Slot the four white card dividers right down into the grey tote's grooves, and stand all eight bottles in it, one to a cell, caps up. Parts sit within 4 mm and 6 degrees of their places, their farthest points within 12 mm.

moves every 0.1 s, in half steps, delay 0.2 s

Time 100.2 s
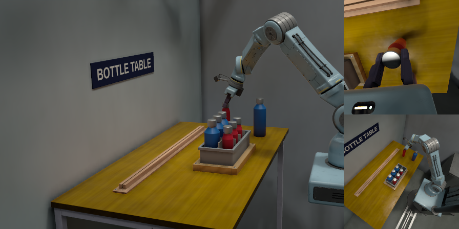C512 R558595716460591513531500595031e600509643

R500438482
R502424464
R507426442500498500500
R507436426500496500500
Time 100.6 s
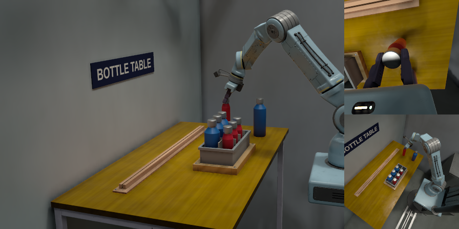C512 R558586714460591513531500595031e603504637

R507446415500496500500
R508456408500496500500
R509466403500496500500
R509472400499496499500
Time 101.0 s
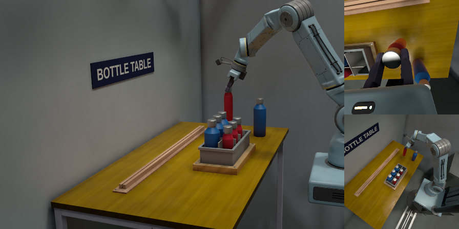C512 R559573697460591512529500596031e614494622

R509478400499494499500
R510480399
R510482399500496500500
R509484398500494500500
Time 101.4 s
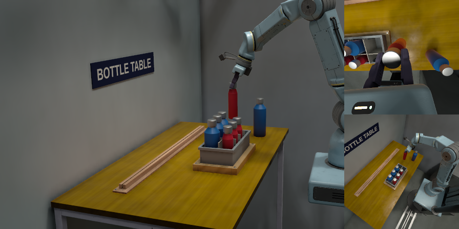C512 R561567676460591510525500597031e629487611

R507492405
R508498416497496500500
R505506440
R502512464
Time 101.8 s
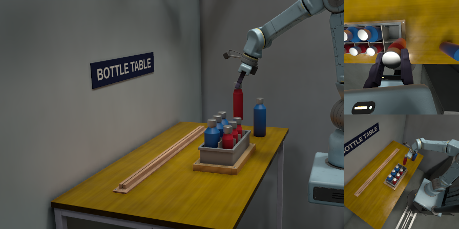C512 R563565657460591510522500597031e643484609

R501508484500500500500
hold
hold
hold
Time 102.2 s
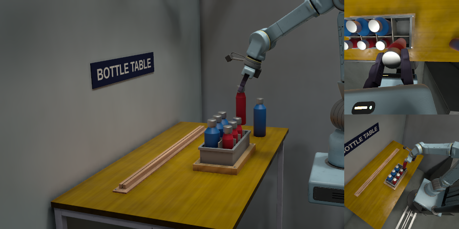C512 R564567648459591508521500598031e648484609

R500516500
R500534500
R500552500
R500562500
